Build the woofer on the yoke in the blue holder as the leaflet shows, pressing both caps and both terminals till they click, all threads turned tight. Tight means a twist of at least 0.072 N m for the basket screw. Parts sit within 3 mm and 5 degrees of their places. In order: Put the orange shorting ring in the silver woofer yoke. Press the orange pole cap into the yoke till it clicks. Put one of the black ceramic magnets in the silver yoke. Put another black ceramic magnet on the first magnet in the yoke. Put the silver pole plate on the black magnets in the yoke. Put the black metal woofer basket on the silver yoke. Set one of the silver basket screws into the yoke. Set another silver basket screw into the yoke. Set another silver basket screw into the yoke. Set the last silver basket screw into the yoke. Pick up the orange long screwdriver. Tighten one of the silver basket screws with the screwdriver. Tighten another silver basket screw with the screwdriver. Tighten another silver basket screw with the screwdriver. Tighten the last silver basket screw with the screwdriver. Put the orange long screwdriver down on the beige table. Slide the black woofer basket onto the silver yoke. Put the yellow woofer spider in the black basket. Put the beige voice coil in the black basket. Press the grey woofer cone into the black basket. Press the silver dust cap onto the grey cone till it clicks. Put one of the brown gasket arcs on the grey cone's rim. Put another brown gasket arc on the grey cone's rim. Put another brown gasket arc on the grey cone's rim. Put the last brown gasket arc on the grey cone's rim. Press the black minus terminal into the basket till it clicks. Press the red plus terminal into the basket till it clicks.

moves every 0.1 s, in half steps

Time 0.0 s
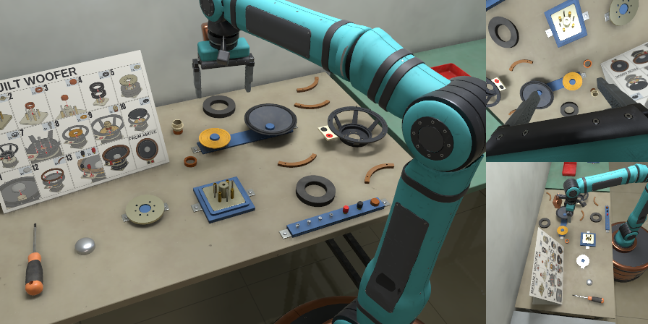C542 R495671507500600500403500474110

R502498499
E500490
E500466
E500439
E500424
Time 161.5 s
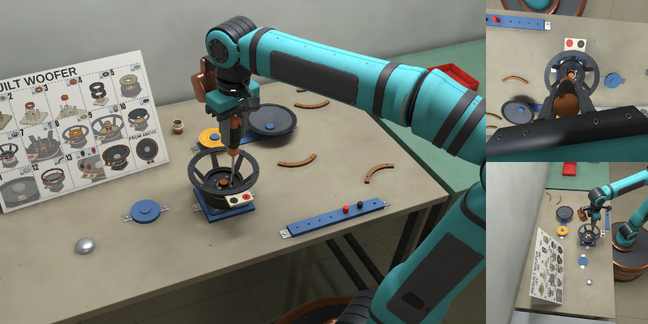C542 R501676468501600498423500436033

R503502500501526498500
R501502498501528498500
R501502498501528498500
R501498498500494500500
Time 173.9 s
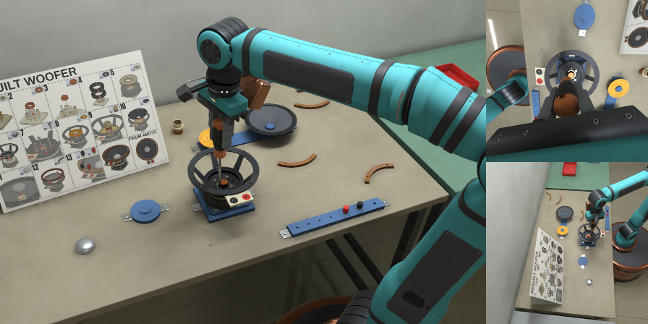C542 R495676466496600498443499582033

R503502497501624498500
R501502498501624498500
R501502498501622498500
R500496498500592500500
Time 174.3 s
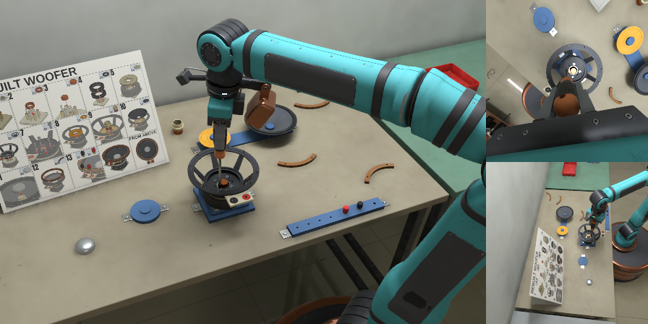C542 R495676465496600501517500599033

R502490498
R502488500502486500500
R502490499502430499500
R500496500500394500500
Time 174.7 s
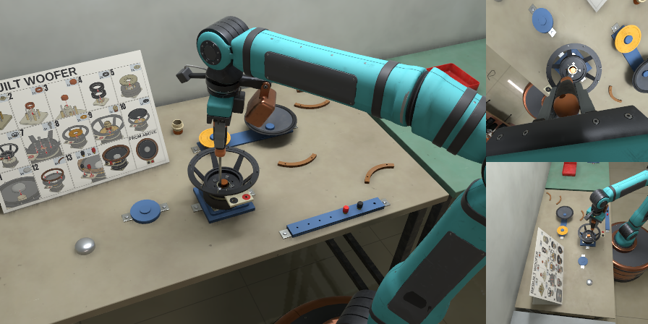C542 R495674465496600501501499600033

R500498500500382500500
R500498500500378500500
R501496498500376500500
R499496497500374500500
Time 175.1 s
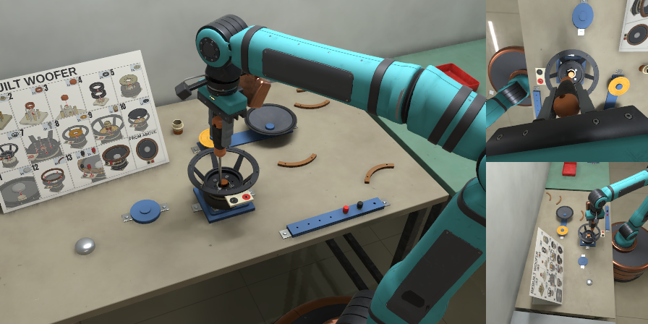C542 R494674466497600497430500571033

R498496499502374501500
R499498498501372502500
R499498498501372502500
R499498498500372500500
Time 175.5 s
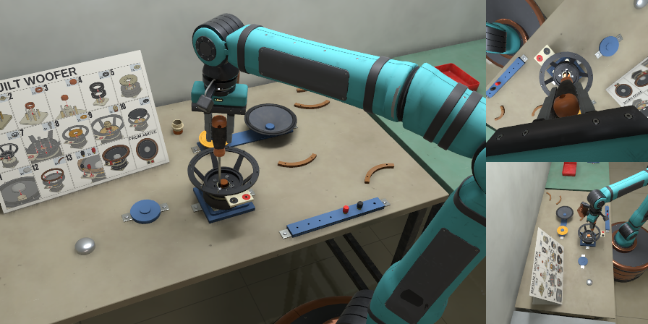C542 R494674466499600497400499507033

R500496498500374500500
R501498496500374500500
R501498496500372500500
R502498497500372500500
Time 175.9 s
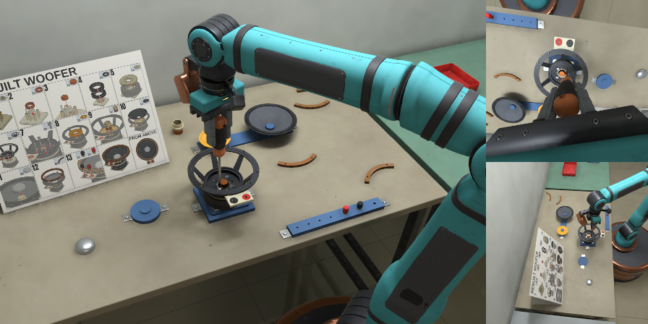C542 R494674465502600497435500424033

R500498497500372500500
R500498497498374501500
R503498497498374501500
R504496497500372500500
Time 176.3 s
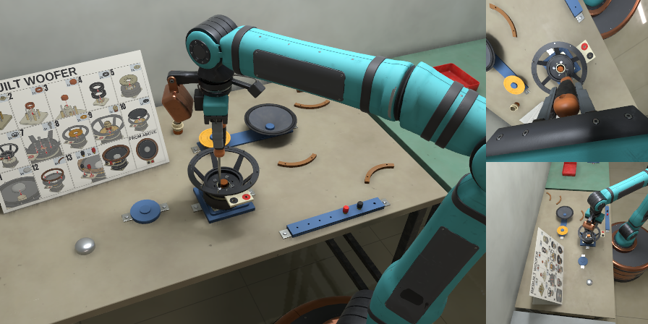C542 R494674465504600499511499401033

R504496496500372500500
R503498497500372500500
R503498497500374500500
R504498498500374500500
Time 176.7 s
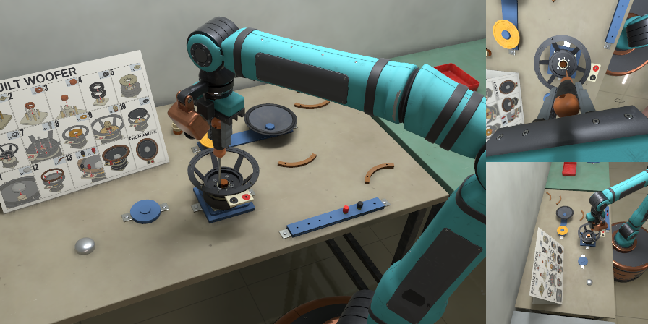C542 R494675465503600503580499440033

R503500497500394500500
R502506499500436500500
R502508499
R502506499
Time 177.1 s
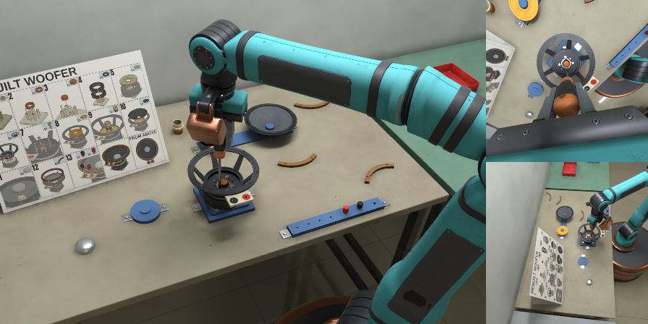C542 R494676465501600503597500475033

R501502498
R501502498499500498500
hold
hold
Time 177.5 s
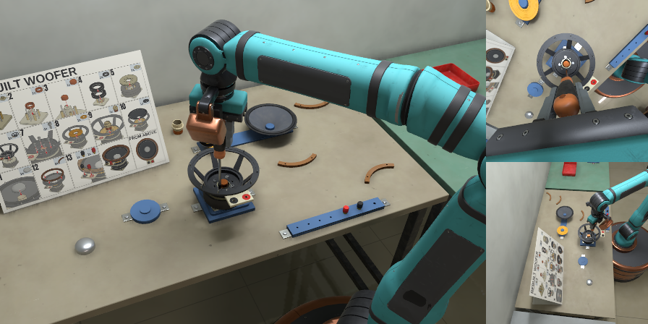C542 R494676465502600503597499475033

R501500498500546500500
R500500498500592500500
R499500498499622498500
R500500500500628500500
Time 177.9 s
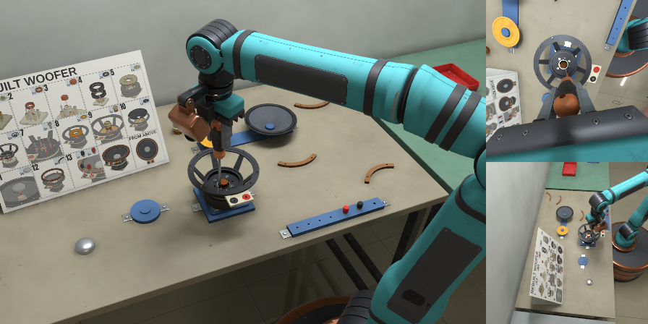C542 R494676465504600502569499428033

R502500499500628500500
R501500498500630500500
R500500500500628500500
R500500500500628500500
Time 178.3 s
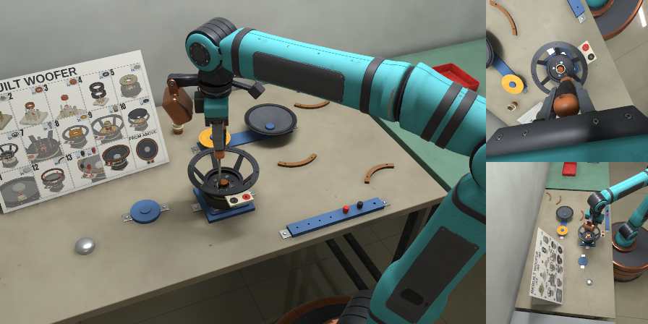C542 R494676465504600499493499400033

R500500500500628500500
R502500500500628500500
R502500499500628500500
R502500499500628500500
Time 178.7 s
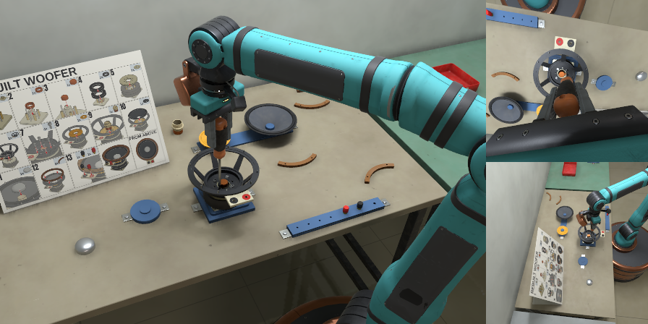C542 R494676466502600496422499438033

R501500499501628499500
R503500499500626500500
R503500499500626500500
R502500498500628500500
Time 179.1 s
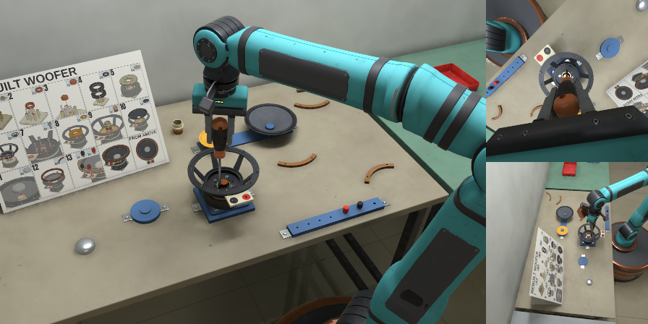C542 R494676466499600496400499504033

R502500498500628498500
R501500498502628500500
R504500498502626499500
R503500498500624500500
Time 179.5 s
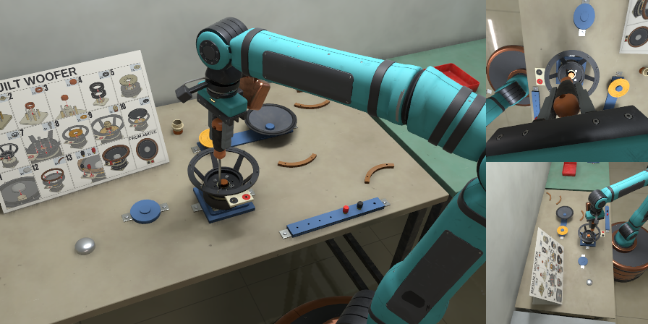C542 R494676465496600498444499583033

R504500498500622500500
R502500496501622498500
R501500496501620498500
R502496498500590498500
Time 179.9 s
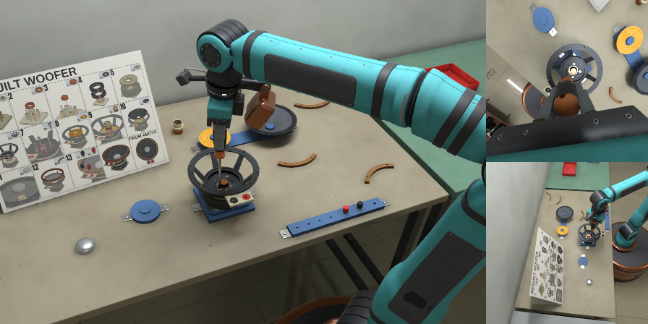C542 R494676465496600501517499598033

R502488500500546500500
R502486500500484500500
R502490499502430499500
R500496500500394500500
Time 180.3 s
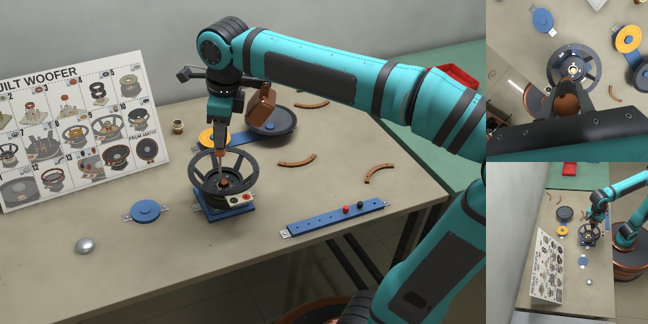C542 R495674465496600501502499600033

R500498500500380500500
R500496500500378500500
R501496498502376501500
R501496498502374501500
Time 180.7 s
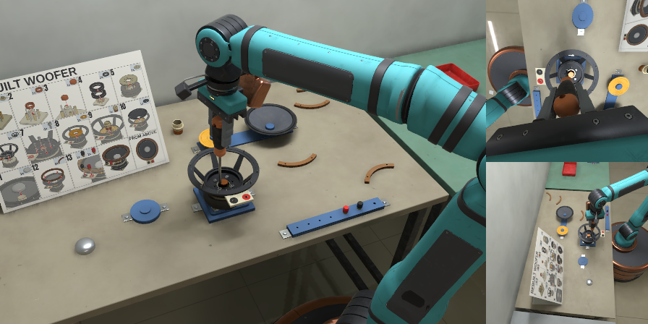C542 R494674466497600498430499571033

R498498499500374500500
R499498498500374500500
R499498498500374500500
R501496498501372502500
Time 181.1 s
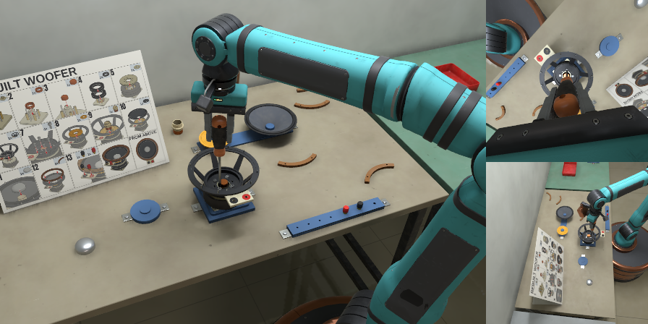C542 R494674466500600497400500497033

R500498496500372502500
R501498496500372500500
R499498497500372500500
R501498498500374500500
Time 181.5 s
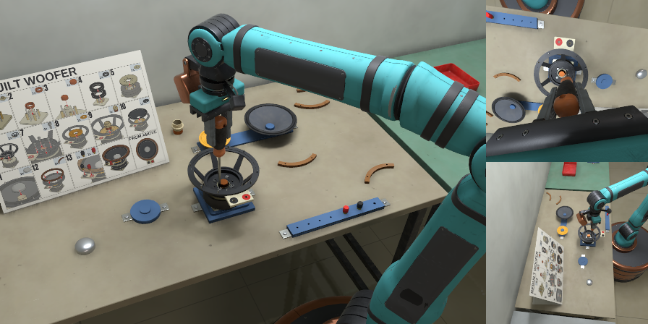C542 R494674465502600497435499424033

R500498497500374500500
R502498496500372500500
R502498495500372500500
R504498497498372500500
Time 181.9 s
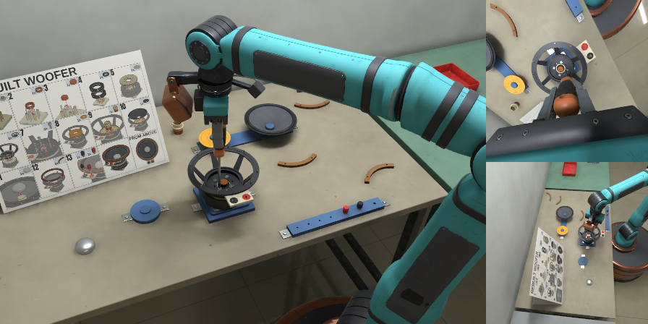C542 R494675465504600500511500401033

R504496498498374500500
R502496498500374500500
R503496497500372500500
R502498497500372500500
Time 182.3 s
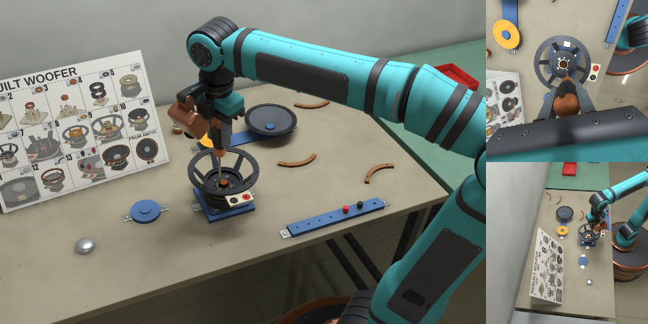C542 R494674465503600502580499441033

R503500497500394500500
R503506498500436500500
R502510499
hold
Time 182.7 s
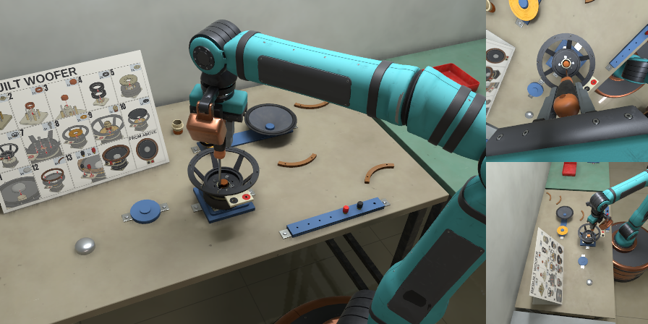C542 R494676465501600503597499475033

hold
hold
R501500498500546500500
R500500498500592500500
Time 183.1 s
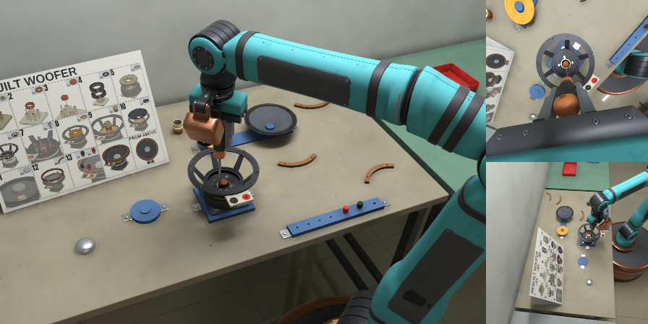C542 R494676465502600503592499460033

R500500500500622500500
R500500500500628500500
R502500499500628500500
R501500498501630498500
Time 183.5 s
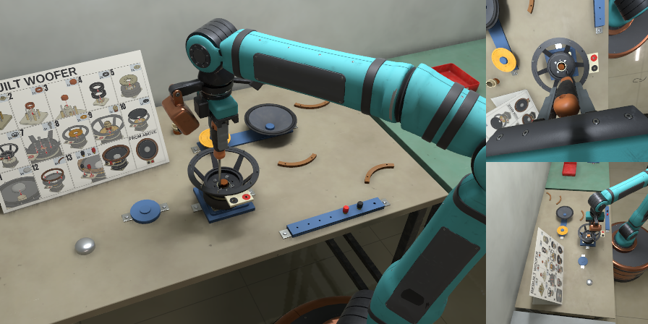C542 R494676465504600500534499406033

R501500498500630500500
R502500500500628500500
R502500500500628500500
R502500500500628498500
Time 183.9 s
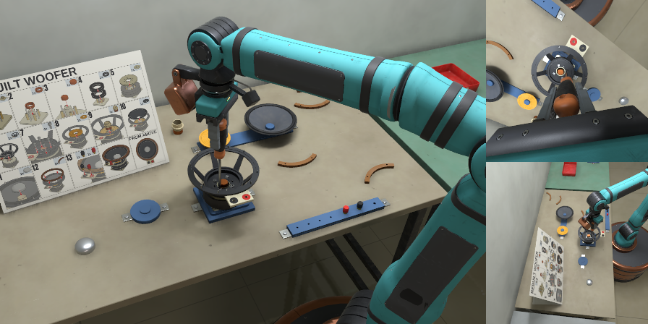C542 R494676465503600497454499411033

R502500499501628497500
R502500499502626499500
R503500500500626500500
R503500499500628500500
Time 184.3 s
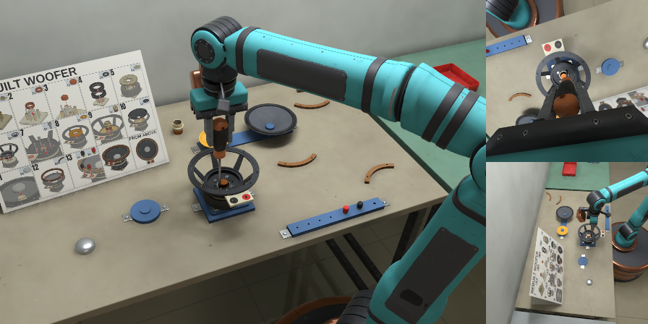C542 R494676466500600496404499474033

R503500499500628500500
R502500498500628498500
R502500498500626498500
R501500498500628498500
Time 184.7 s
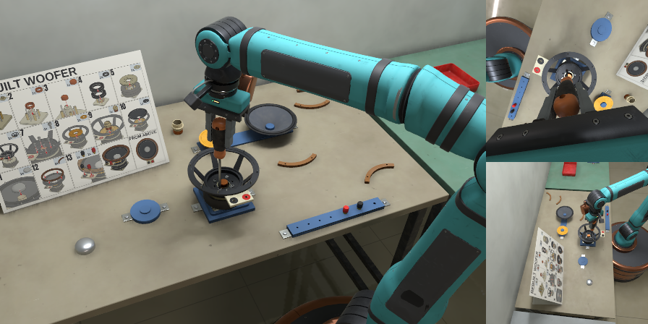C542 R494676466497600496410499544033

R503500496502626499500
R502500496502624499500
R503500497500622500500
R501500498500622500500
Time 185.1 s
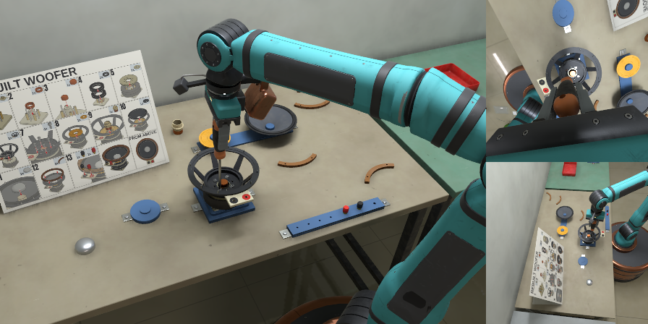C542 R494676465496600500470499595033

R501500498500622500500
R502496498500590500500
R502488498500546500500
R502486500500484500500
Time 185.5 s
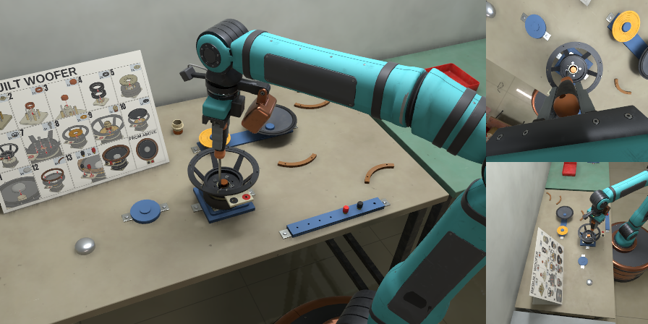C542 R495675465496600502528499596033

R502488499500430500500
R500496500500394500500
R500498500500380500500
R500498500502378500500
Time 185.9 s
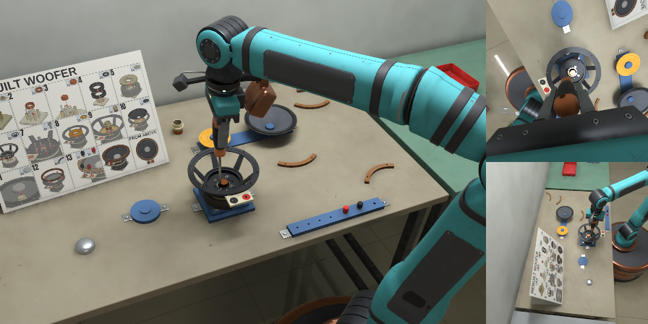C542 R494675466497600499463500593033

R501496498502376501500
R501496498502374501500
R501496498500374500500
R499498498500374500500
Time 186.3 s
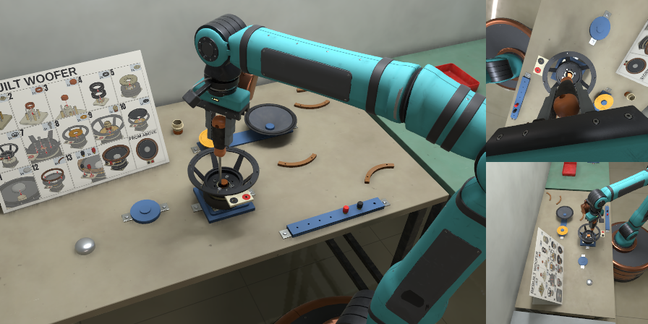C542 R494674466498600497407500537033

R499498498500372500500
R499498498500372500500
R502498498500372500500
R500498498500374502500
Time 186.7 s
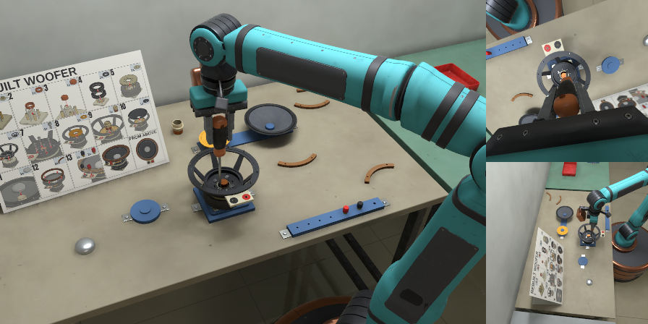C542 R494675465501600497410500457033

R501498498499374502500
R499498497500372500500
R501498496500372500500
R502498496500372500500
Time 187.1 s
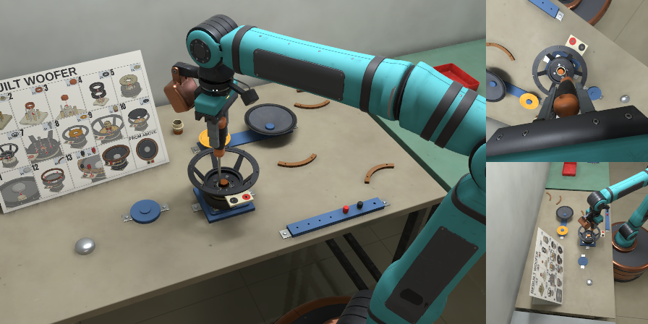C542 R494675465503600498470499405033

R503496497498374501500
R502496498500372500500
R502498498500372500500
R503498497500372500500
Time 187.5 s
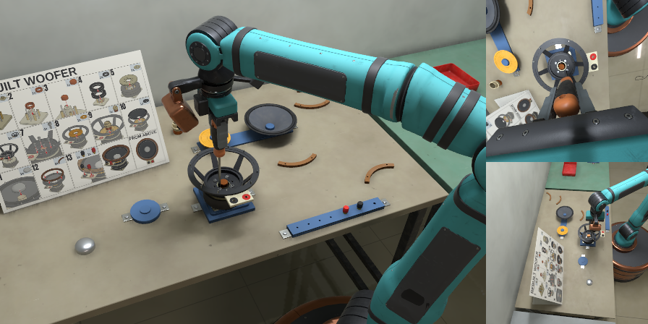C542 R494675465503600501550499413033

R503498497500374500500
R502496497500374500500
R503500497500394500500
R502506499500436500500
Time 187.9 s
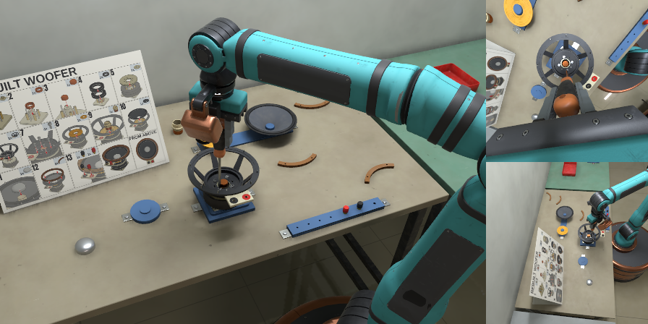C542 R494675465502600503595499470033

R502510499
hold
hold
R501500498500546500500
